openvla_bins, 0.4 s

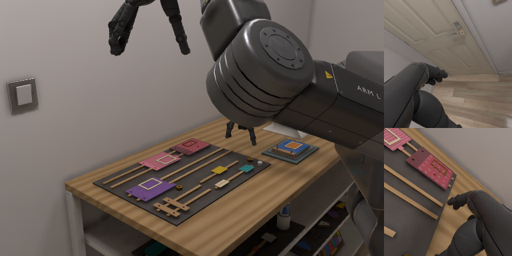R 187 40 1534, -1 93 36, -75 -24 61, 96, tips 16 -12 123, 24 106 124, 6 106 125, -10 40 66, -21 39 60. L -71 -143 710, 0 94 35, 100 3 -8, 96, tips 15 12 123, 21 -106 124, 4 -106 125, -13 -107 122, -28 -104 102. Base. Camera 646, 0 -94 -35

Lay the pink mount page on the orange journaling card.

55 134 112 129 126 128 255 128 128 128 128 128 128 128 128 128 128 128 128 128 128 128 128 128 128 128 128 128 255 128 128 128 128 128 128 128 128 128 128 128 128 128 128 128 128 128 128
